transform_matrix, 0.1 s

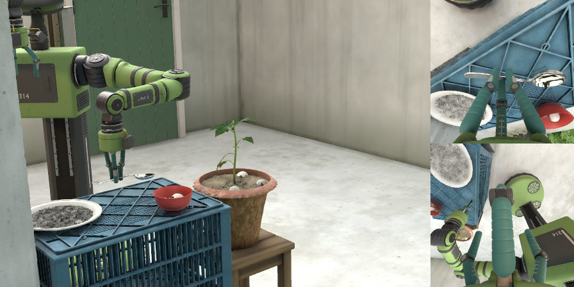R 406 77 976, 0 0 -100, 0 -100 0, 102. L 397 350 668, -3 0 -100, -68 74 1, 15. Camera 2218 941 1262, -96 -15 -26, -15 99 -4
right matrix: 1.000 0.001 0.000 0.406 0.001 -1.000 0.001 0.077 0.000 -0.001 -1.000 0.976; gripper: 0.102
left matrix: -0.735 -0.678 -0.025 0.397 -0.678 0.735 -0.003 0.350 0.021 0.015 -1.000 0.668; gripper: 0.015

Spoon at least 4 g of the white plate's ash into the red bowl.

right matrix: 1.000 0.001 0.001 0.406 0.001 -1.000 0.001 0.077 0.001 -0.001 -1.000 0.976
left matrix: -0.855 -0.517 -0.037 0.409 -0.518 0.855 0.007 0.355 0.028 0.025 -0.999 0.673; gripper: 0.000
